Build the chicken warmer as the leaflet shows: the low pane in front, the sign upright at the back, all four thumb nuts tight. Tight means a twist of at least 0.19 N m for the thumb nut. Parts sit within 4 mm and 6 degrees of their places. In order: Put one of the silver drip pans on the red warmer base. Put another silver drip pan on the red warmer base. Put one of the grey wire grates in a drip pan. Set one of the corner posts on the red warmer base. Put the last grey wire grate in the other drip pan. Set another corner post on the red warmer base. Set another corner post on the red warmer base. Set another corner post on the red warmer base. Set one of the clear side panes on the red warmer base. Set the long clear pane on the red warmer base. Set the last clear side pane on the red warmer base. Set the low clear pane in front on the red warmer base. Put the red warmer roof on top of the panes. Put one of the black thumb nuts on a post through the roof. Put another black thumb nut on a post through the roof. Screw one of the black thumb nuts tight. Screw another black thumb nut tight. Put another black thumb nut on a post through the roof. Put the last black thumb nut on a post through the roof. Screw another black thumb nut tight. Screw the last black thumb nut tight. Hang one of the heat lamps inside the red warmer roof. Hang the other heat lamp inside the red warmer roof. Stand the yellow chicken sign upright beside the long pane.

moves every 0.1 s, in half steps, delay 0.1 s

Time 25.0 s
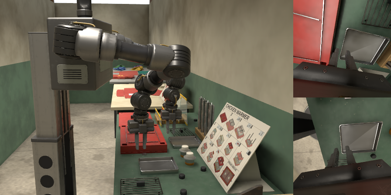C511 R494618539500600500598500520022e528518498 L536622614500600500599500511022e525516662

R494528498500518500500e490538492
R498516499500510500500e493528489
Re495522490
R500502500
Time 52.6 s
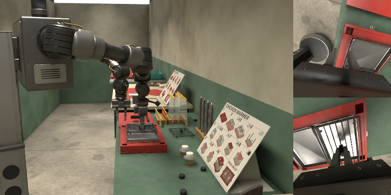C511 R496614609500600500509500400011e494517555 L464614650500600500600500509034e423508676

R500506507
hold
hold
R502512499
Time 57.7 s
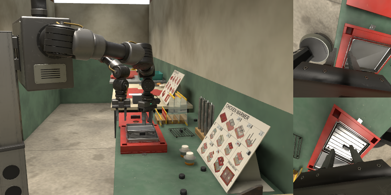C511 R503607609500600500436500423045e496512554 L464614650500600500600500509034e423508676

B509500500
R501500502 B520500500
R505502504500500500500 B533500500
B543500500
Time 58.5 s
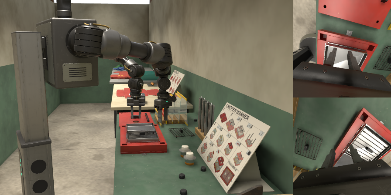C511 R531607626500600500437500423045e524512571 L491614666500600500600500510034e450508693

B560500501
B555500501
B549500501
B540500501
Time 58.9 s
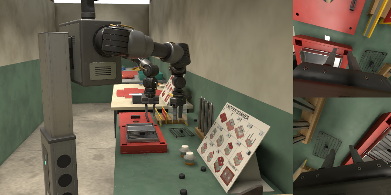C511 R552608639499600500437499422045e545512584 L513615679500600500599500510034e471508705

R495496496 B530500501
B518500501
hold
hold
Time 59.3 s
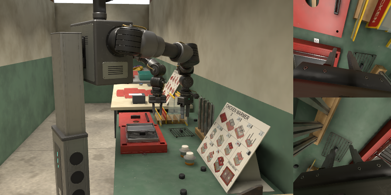C511 R560608643499600500437499422045e553512588 L520615684500600500599500510034e478508710

hold
hold
hold
R507478500500508500500
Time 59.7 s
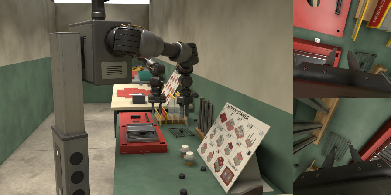C511 R559607643500600500437500422045e553512588 L519614684500600500599500510034e478508709

R509450496500518500500
R516422491500528500500e522440489
R519408486500534500500e524416485
R527400486500536500500e519412479
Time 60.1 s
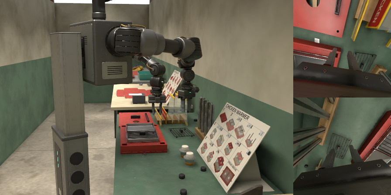C511 R562593641500600500424500435045e557501585 L519614684500600500599500510034e478508710

R533400484498538501500e518414477
R542408479498538501500e512422476
R553414474500538500500e511432475
R564434468500538500500e512448472
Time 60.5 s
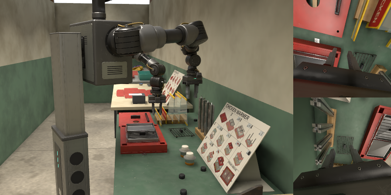C511 R571572637500600500409500459045e560484580 L519614684500600500599500510034e478508710

R574458463500536500500e511466475
R571490465498532501500
R563516471500528500500
R542532479500522500500
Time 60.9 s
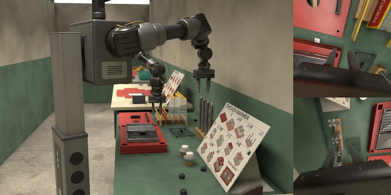C511 R586569630500600500401500483045e563482575 L519614684500600500599500510034e478508710

R525532487500516500500
R509522496500508500500
R502510499
hold
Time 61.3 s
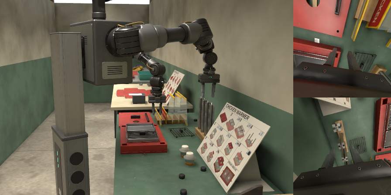C511 R589574628500600500400500490045e564486575 L519614684500600500599500510034e478508710

hold
hold
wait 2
R504520502500502500500
R505540504
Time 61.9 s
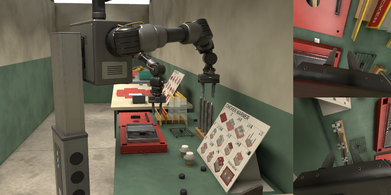C511 R589574628500600500400500490045e563487576 L519614684500600500599500510034e478508710

R504552502
R501554502
R500556500
R500554500
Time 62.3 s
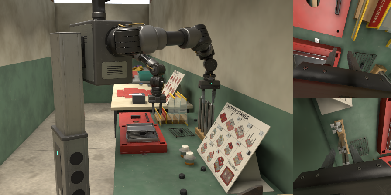C511 R590585629499600500400499491045e562495578 L519614684500600500599500510034e478508710

R500548500
R500540500
R500522500
hold
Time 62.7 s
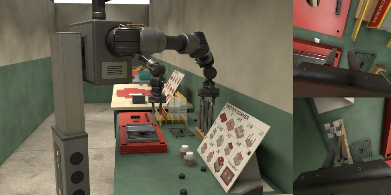C511 R590595629499600500400499491045e561502579 L519614684500600500599500510034e478508710

hold
R500498500502500499460
R500498500500500500460
R500500500500500500460
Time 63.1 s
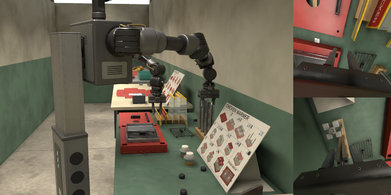C511 R590595629500600500400500491045e562501579 L519614684500600500599500510034e478508710

R500500500500500500460
hold
hold
R499496498
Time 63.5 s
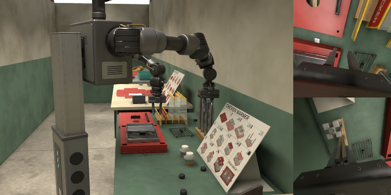C511 R590595629500600500400500491024e562501579 L519614684500600500599500510034e478508710

R499478498
R500456500
R497442500
R490438497e509446486
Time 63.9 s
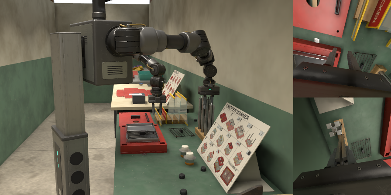C511 R590588629500600500400500491024e563496577 L519614684500600500599500510034e478508710

R470438492
R447446485
R423462477500500500500
R407482471
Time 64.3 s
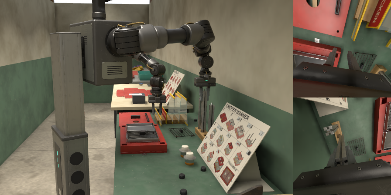C511 R579577626501600500400501491024e567486570 L519614684500600500599500510034e478508710

R402504470
R403520472
R406530472e504516495
R412532475
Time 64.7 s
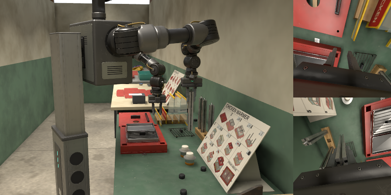C511 R559580620501600500400501491024e569487565 L519614684500600500599500510034e478508710

R433524480e498508507
R456516487e496494508
R478506494e494492509
Re496492505
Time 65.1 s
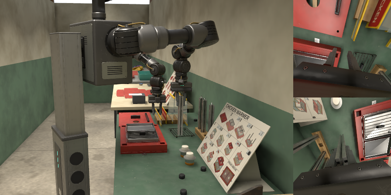C511 R548584617500600500400500491024e569488566 L519614684500600500599500510034e478508710

R500498500
hold
B500500498
B502500489
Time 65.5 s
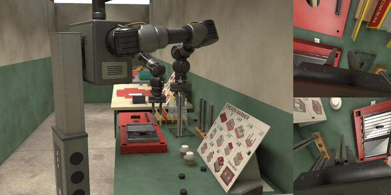C511 R549584617500600500400500491024e569487566 L519614684500600500599500510034e478508709

B504500472
R502500496 L503500498 B506500455
B507500444
B507500443
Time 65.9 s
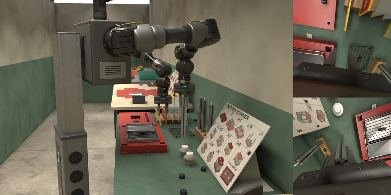C511 R555584604500600500400500503024e569487551 L535614674500600500600500498034e496508704

L500498497 B506500452
B505500466
B502500485
R498498506 L496500505
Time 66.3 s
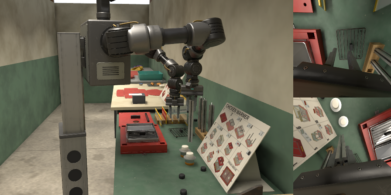C511 R560584591500600500401500514024e568487538 L547614663500600500599500488034e512508698

L496500505
hold
hold
hold
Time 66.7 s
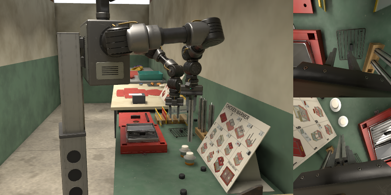C511 R560584592500600500401500514024e568487538 L546614664500600500599500488034e511508698

R480488499500496500500 L510500498500494500500
R454474498500492500500 L520502496500486500500
R430460498500488500500 L532506491500480500500
R413456496500486500500 L537512487500474500500
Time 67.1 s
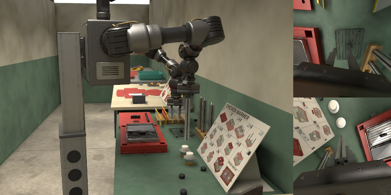C511 R551579592500600500400500508024e567484539 L550615663500600500600500497034e513509696

R402466494500484500500 L537520487500472500500
R400480493499484502500e483484544 L531526492500474500500
R408504497499484502500e482496551 L520526496500480500500
R421526500499486502500 L508518499501486498500
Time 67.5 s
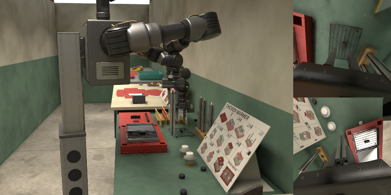C511 R531575591501600500400501497024e564481547 L557620661500600500599501515034e516515690

R446536498499488502500 L502510501
R473530498500492500500
R490520496 L501502498500500500500
R496510499
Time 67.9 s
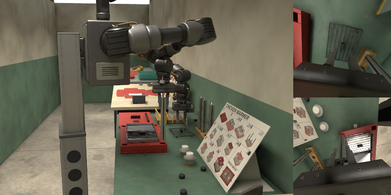C511 R523582591500600500400500491024e563487553 L557621661500600500598500518034e516516689

hold
hold
R500498500
hold
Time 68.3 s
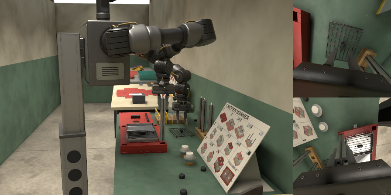C511 R523582591500600500400500491024e563487554 L557622661500600500598500518034e516516689

hold
hold
L500498500
hold
L498498499
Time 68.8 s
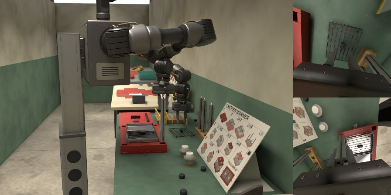C511 R523582591500600500400500491024e563487553 L557621661500600500598500518034e516516689

hold
L500498500
hold
L500510500
L498528499
L498542499
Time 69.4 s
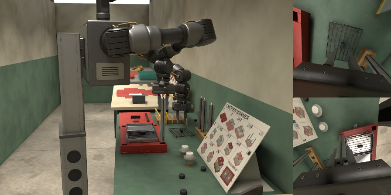C511 R523582591500600500400500491024e563487553 L557623661500600500598500518034e516518688

L500548497
L498546499
L498538499
L500526500500500500466
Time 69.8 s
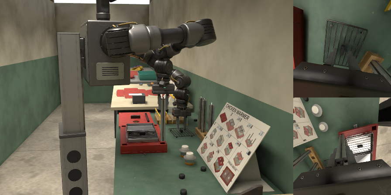C511 R523582591500600500400500491024e563487554 L557632661500600500598500518034e516525685

L500512500
hold
hold
hold
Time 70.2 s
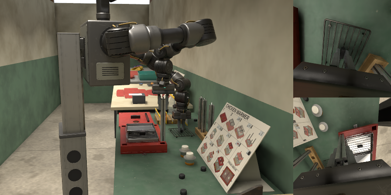C511 R523582591500600500400500491024e563487553 L557635661500600500598500518012e516526684

hold
L500486500500502500500e503484503
L498466499500508500500e504466511
L490440496501522498500
